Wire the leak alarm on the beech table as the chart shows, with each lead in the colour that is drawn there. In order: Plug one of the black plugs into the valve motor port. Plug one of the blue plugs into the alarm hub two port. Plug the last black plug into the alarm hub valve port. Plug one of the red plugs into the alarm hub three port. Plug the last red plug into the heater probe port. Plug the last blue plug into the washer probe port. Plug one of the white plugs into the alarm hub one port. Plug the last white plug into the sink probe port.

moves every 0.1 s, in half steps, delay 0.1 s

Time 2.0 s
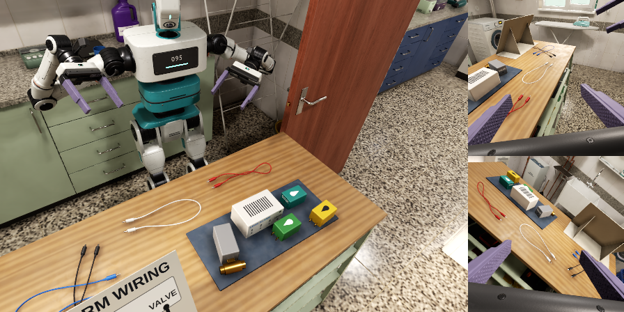C543 R400652461563552443456464418128e317679511 L501669512451539422413485547128e553683625

hold
L494494484495506503500
L486482461490516508500
L477468433480524511500
L467456408470532517500
L460450396463534521500
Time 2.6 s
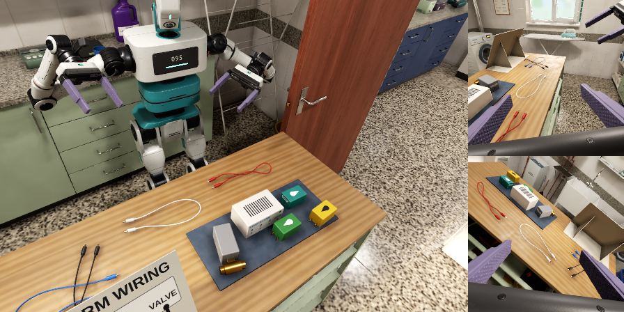C543 R400652461563552443456464418128e317679511 L497664501438528426422486561128e552689613

L460448396459532522500
L468458414464522519500
L480470438473512515500
L491482466483506510500
L497492487
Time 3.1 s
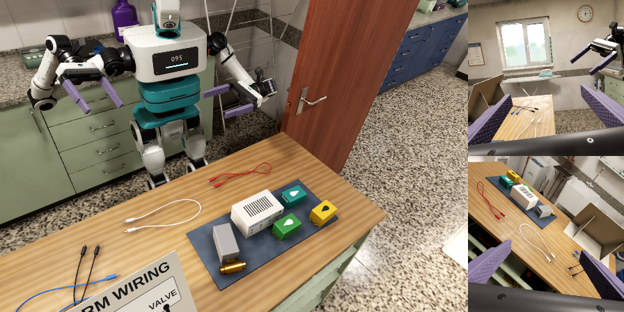C543 R400652461563552443456464418128e317679511 L489653478420495440440496580128e540701580

hold
hold
hold
hold
B501500499
B509500495
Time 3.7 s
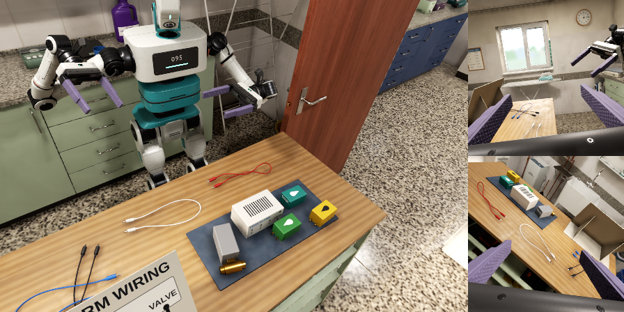C543 R400652461563552443456464418128e317679511 L489653478420493440440497580128e538702578

B523500488
B537499481
B548499475
L499502496 B556499471
B559499470
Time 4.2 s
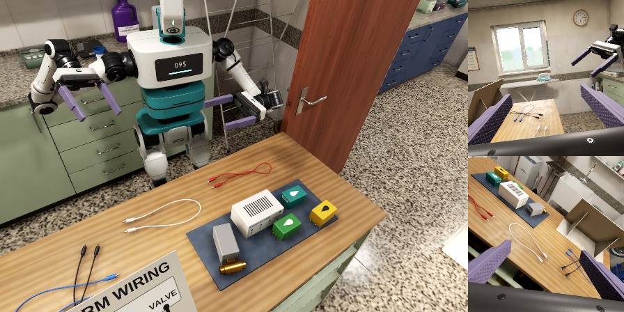C543 R400652448560552439450464421128e320680504 L490653459417493445445497584128e545702560

B557498470
R498500500 B551498473
B541499478
L499498504 B528500485
R502498504 B513500493
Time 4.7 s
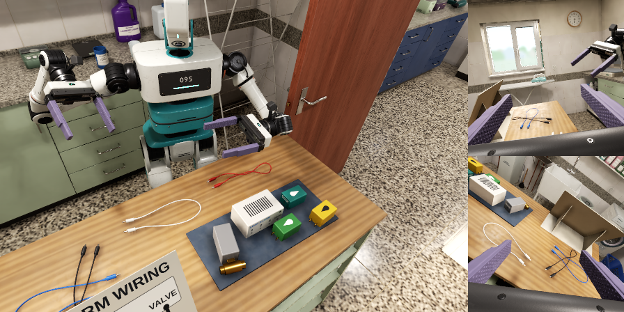C543 R400652428554552434443465426128e326680490 L491653430412494453454497589128e555702522

B502500493
B498500482
R498500502 B499500466
B501500452
R498500500 L498500498 B501500441
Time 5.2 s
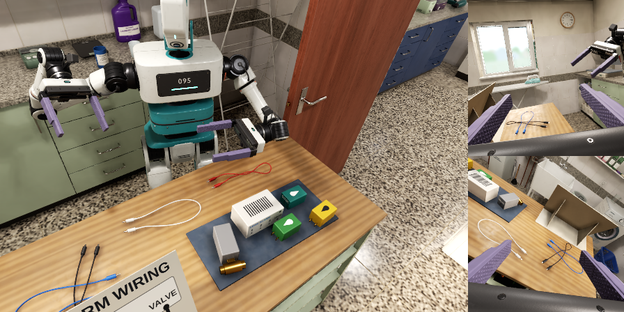C543 R392652430548552429437464431128e324679496 L482653424408493461461497592128e555702512

R498500502 L498500500 B501500434
B500500431
B500500432
L500500500 B500500437
B500500447
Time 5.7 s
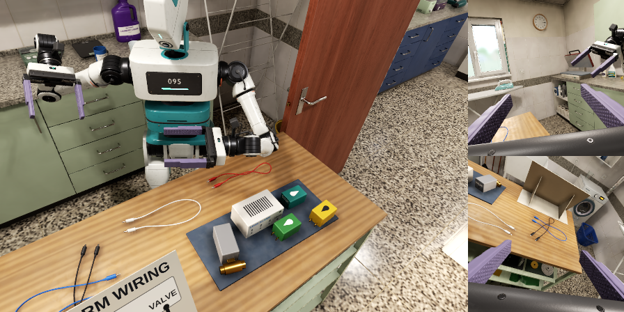C543 R365652447529552420422464449128e317680527 L451653419401493485486497599128e545702487

B500500460
L502500499 B500500475
R501500497
R503500497 L504500499
hold
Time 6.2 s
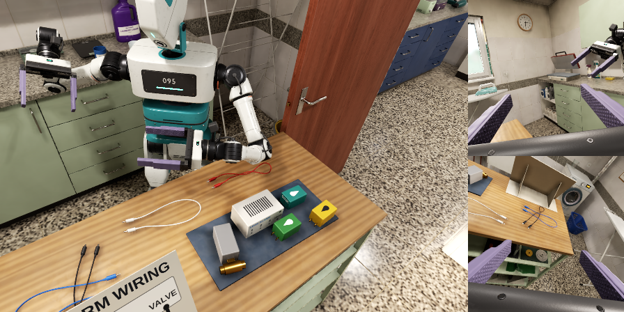C543 R356652456520552417417464457128e316680545 L438653419400493496496497600128e537702474

R500500500
hold
hold
hold
L510500492504498488500
L521500482511494471500
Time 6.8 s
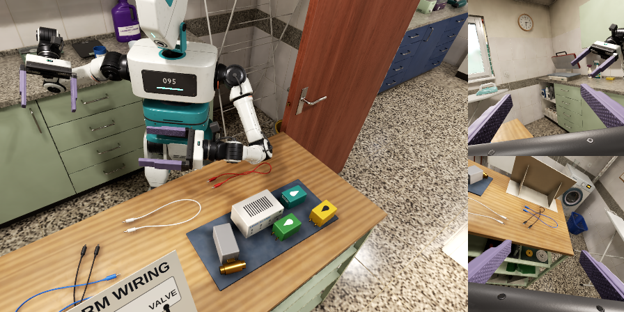C543 R356652456520552417417464457128e316679544 L439653419400495495496496600128e537702475

L535498471517488456500
L546498463520482447500
L555498458520476442500
L559496456520472440500
L563494455520468440500
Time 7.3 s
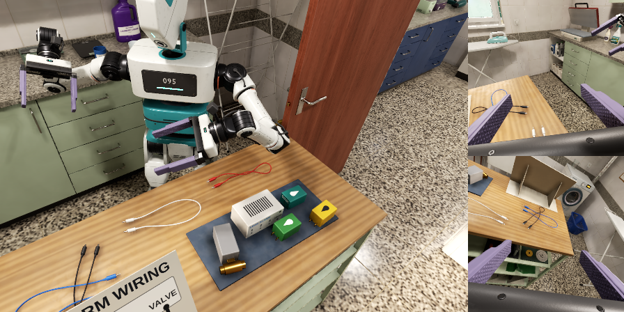C543 R356652456520552417417464457128e316680544 L449652411407535485479486597128e548678465

L566492452517462444500
L573486447515456451500
L582480442515450457500
L589474438514444466500
L594470434512440475500
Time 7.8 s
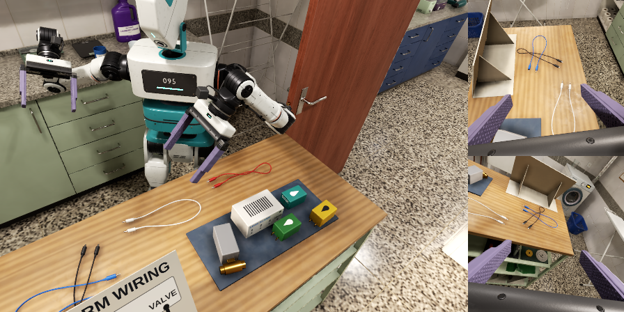C543 R356652456520552417417464457128e316679544 L471648396449579465434491575128e546649458

L596468429511440488500
L597464426509440501500
L597464426506440513500
L595462425501440521500
L593460421495442529500
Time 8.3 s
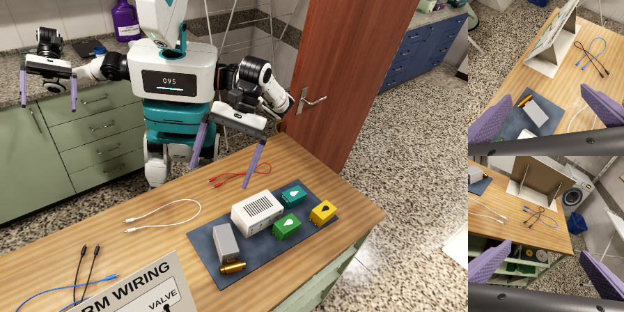C543 R356652456520552417417464457128e316679544 L498639377475584452404486526128e541634458

L593458419490444537500
L592456418483448544500
L590456418480450551500
L585456422478456554500
L577460429480464553500
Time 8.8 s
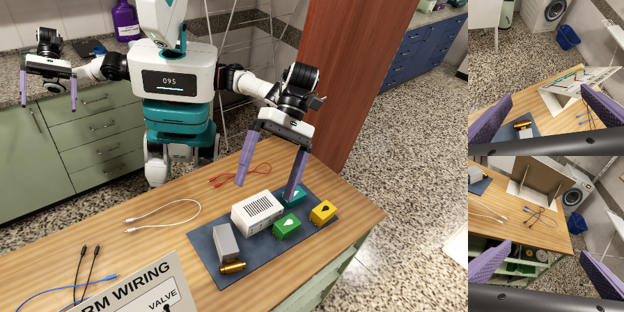C543 R356652456520552417417464457128e316680544 L524627356473567431416448482128e543630460

L557468444483474542500
L538478462487484530500
L518488479491492516500
hold
hold
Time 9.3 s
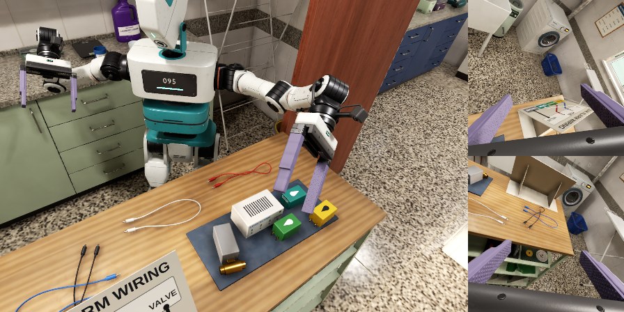C543 R356652456520552417417464457128e316680544 L535621346468551420439424477128e544629460

hold
L500520513505504484486
L502540531512510466500
L502562550521516450500
L501578565528524440500
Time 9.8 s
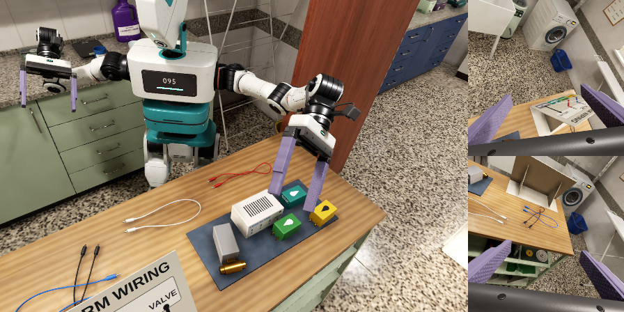C543 R356652456520552417417464457128e316679544 L535625349472557423429434476128e546631461

L503590575530532435500
L503596583530540435500e523532507
L502598586528546440500
L500596587525550449500
L498598585520554459500
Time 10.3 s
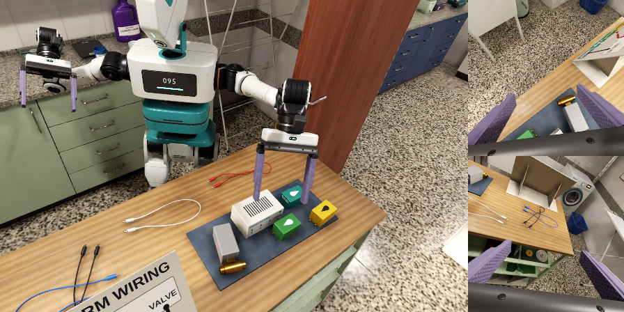C543 R356652456520552417417464457128e316679544 L536649369495584446401491494114e553638463

L494598587517558471500
L492596587520560478500
L491596585523562486500
L489596586523566494500
L488596587526566502500
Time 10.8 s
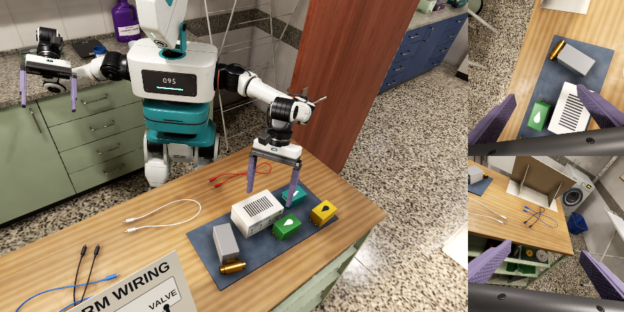C543 R356652456520552417417465457128e316679544 L534678395494594465416515553114e567651475

L489592578523558507500
L489586561520546508500
L493570536513528506500
L497550516506512504500
L499526504
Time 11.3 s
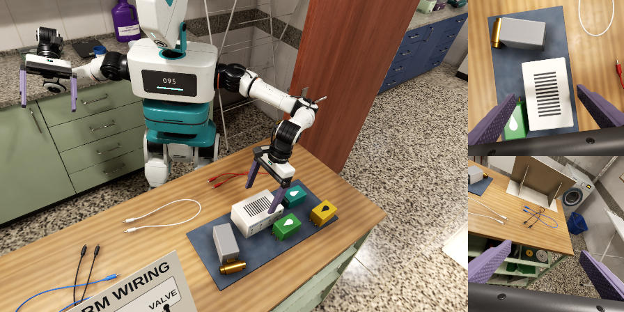C543 R356652456520552417417465457128e316680544 L532700411480597486445501584114e573658485

hold
hold
hold
L499524498
L501548496
L501554496
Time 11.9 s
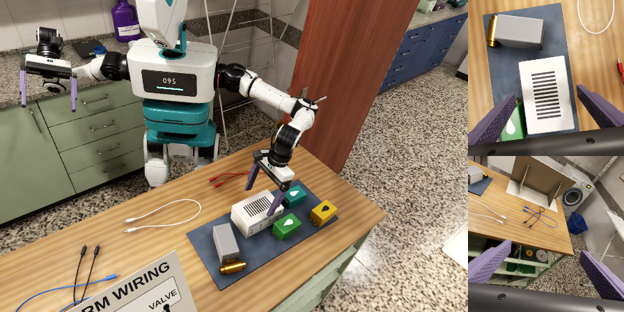C543 R356652456520552417417464457128e316679544 L531704411480597487445500584114e574660486

L501544497
L500526500
hold
hold
hold
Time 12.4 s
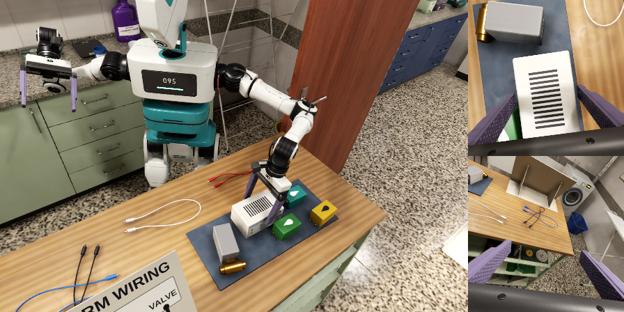C543 R356652456520552417417464457128e316679544 L532714410480597487445500584114e574663487

L500500500500500500480
hold
hold
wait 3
L496498501500502500500
L487494505500506500493
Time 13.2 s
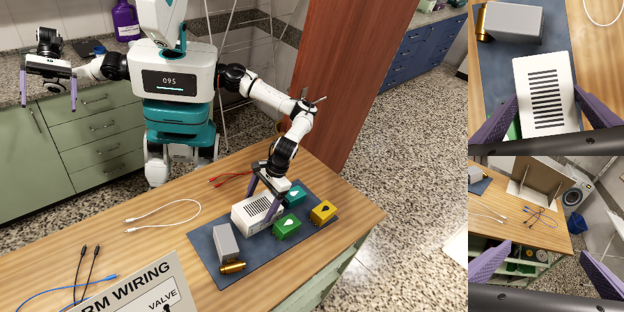C543 R356652456520552417417464457128e316679544 L531714410480597487445500584100e574663487

L474492509500510500504
L463492510500512500500
L467494509500510500500
L477500508500508500500
L487502506
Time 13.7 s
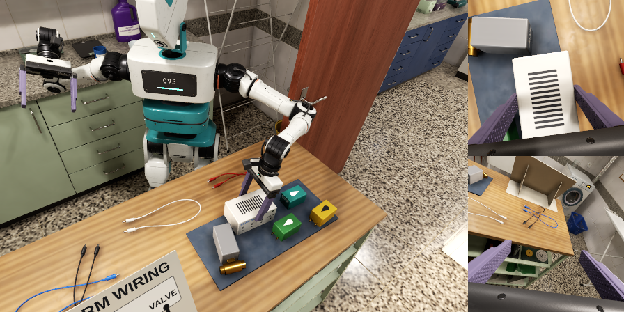C543 R356652456520552417417464457128e316679544 L525714412479597489452500588100e573663486

hold
hold
hold
L496502501500500500514
hold
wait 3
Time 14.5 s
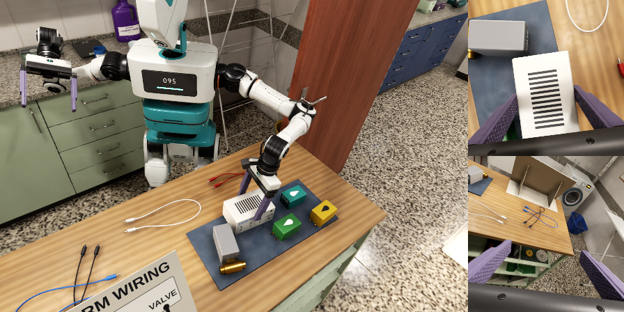C543 R356652456520552417417464457128e316679544 L524714413478597489453500588100e573663485

L501502502
L503498501
L503480501
L502458499
L509436497504492505500
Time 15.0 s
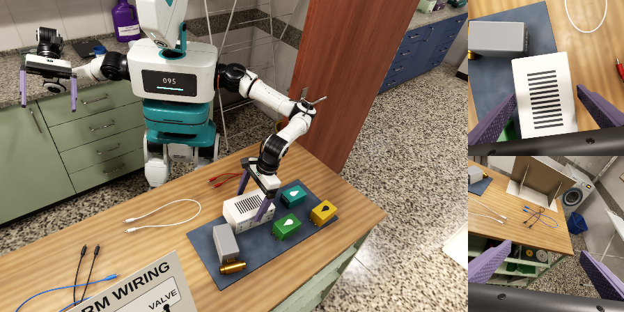C543 R356652456520552417417464457128e316680544 L524712413478597489453500588114e573663485

L525426492510484509500
L557440480518474511500
L586464468521470505500
L603492460515482488500
L608516458509498471500
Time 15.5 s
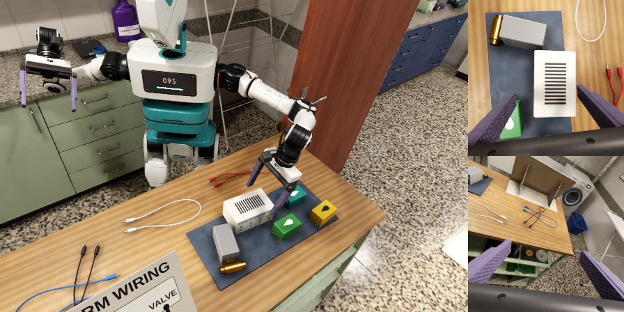C543 R356652456520552417417464457128e316680544 L535697409473596496439487578114e570658480

L597536462502510463500
L578550469500516464500
L549550481500512475500
L520542491
L506526498
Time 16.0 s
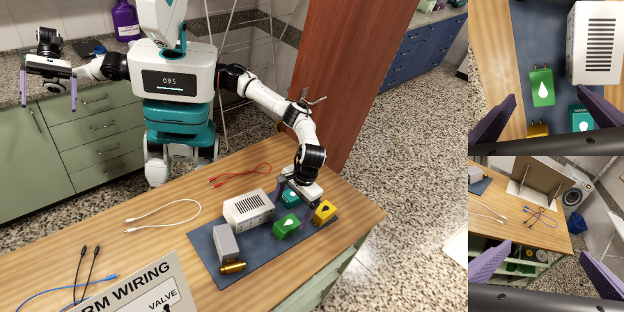C543 R356652456520552417417464457128e316680544 L557705400498600501442498581114e564656473

hold
hold
L499500498499500498500
hold
L500500500
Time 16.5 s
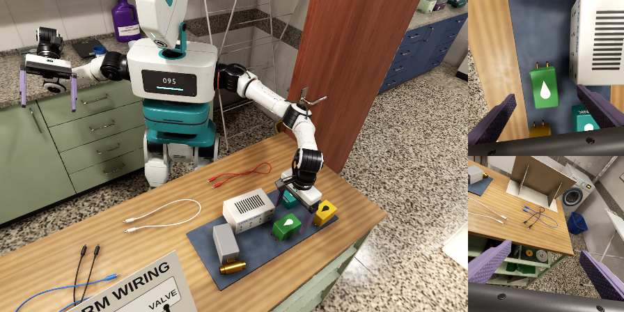C543 R356652456520552417417464457128e316679544 L558709400500600500442500581114e565657473

L500500500500500500460
L500500500500500500460
L500500500500500500460
L500500500500500500467
hold
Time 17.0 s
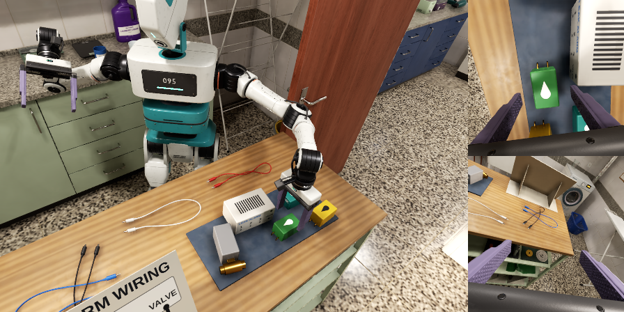C543 R356652456520552417417464457128e316679544 L558709400500600500442500582080e565657473

hold
hold
hold
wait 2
L500504500
L501526497500502500500
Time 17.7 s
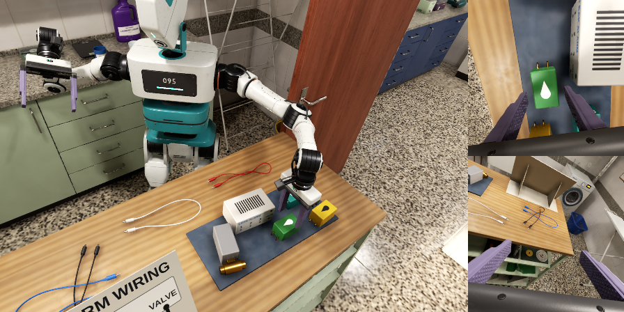C543 R356652456520552417417464457128e316679544 L558709400500600500442500582069e565657473

L501546496500504500500
L501552497
L500544500
L500524500
L500508500
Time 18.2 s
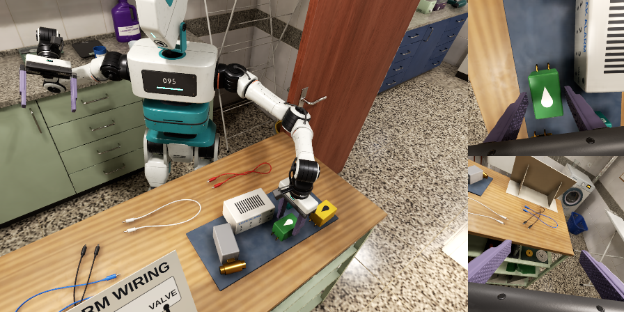C543 R356652456520552417417464457128e316679544 L558719400500600500444500583069e564661474

hold
hold
L500500500500500500480
hold
hold
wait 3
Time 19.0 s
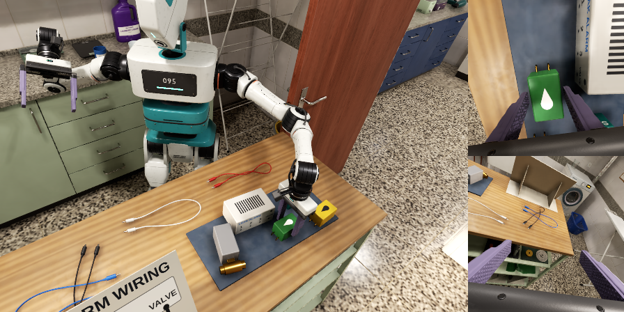C543 R356652456520552417417464457128e316679544 L558720400500600500444500583054e565662474

L501498497
L504496494500492500494
L509492489500482500500
L510492486498476501500
L512496485498474501500
